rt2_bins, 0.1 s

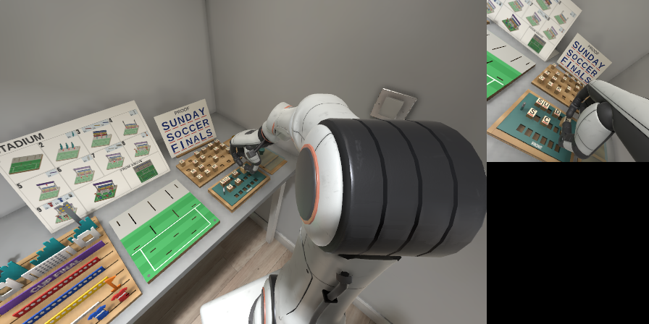R 528 -91 66, 0 0 -100, 93 37 0, 2, tips 25 49 155, 26 83 157, 9 64 89, -14 60 80, -31 60 72. Camera 16 124 637, 66 -27 -70, -38 -92 0

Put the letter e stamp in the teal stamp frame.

0 125 127 125 128 128 128 255 128 128 128 128 128 128 128 128 128 128 128 128 128 128 128
